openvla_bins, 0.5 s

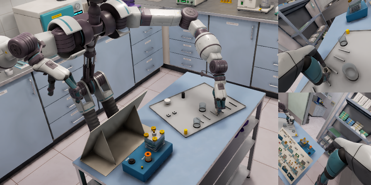R -309 9 1189, 9 84 54, 93 13 -35, 119, tips 21 -14 152, 30 130 154, 6 130 155. L 475 96 1725, 9 84 53, -5 -53 85, 12, tips 22 -35 152, 23 -81 154, 8 -54 91. Base. Camera 1075, -8 -84 -53

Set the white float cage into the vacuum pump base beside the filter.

128 128 128 128 128 128 255 128 128 128 128 128 128 128 128 128 129 134 131 128 128 128 46 127 129 129 127 127 129 128 128 128 128 128 128
